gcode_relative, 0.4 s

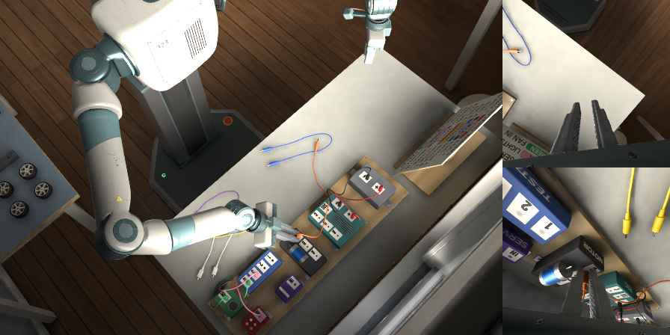R 655 -84 68, 43 42 -80, -70 71 0, 11. L 425 478 212, 0 0 -100, -70 71 0, 21. Base. Camera 937 -374 1589, -33 21 -92, 68 73 -7

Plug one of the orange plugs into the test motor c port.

T1 G91 G1 X-0.4 Y-0.7 Z0.6 A0.0 B0.0 C0.0 S26.0
